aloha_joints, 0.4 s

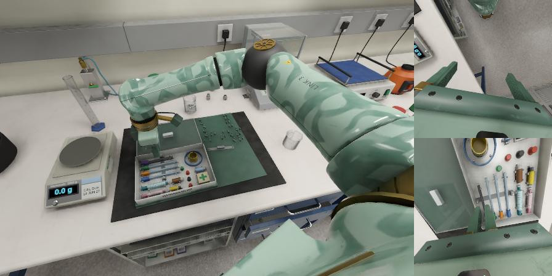R joints 100 21 -106 84 119 -89 17, 532 -93 70, 1 -1 -100, -95 31 -1, 9. L joints 147 86 -120 128 -122 128 -148, 342 383 237, 0 -1 -100, -57 82 0, 110. Torso joints 298. Base. Camera 149 -42 508, 57 -37 -73, -54 -84 0
[2.572, 1.504, -2.095, 2.234, -2.125, 2.241, -2.591, 1.00, 1.752, 0.366, -1.846, 1.471, 2.076, -1.561, 0.303, 0.08, 0.298, 0.000, 0.000, 0.000]

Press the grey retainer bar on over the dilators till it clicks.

[2.572, 1.504, -2.095, 2.234, -2.126, 2.242, -2.591, 1.00, 1.791, 0.659, -1.866, 1.712, 2.051, -1.570, 0.311, 0.16, 0.298, 0.000, 0.000, 0.000]
